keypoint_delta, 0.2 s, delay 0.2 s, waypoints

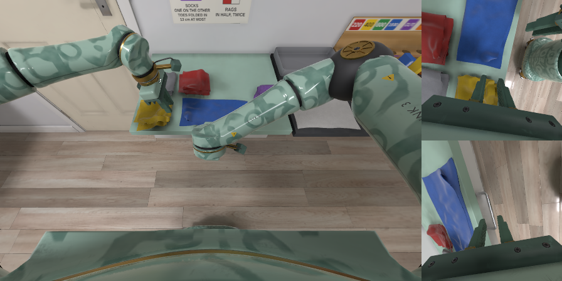R 11 504 283, 7 87 48, -2 48 -88, 25. L -145 422 380, 22 97 4, -3 4 -100, 25. Base. Head 0 60. Camera 1271, 0 87 50, 100 0 0

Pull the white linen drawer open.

R463543483509467533511481542 L500499500500500500500500499 B500500500 E500500
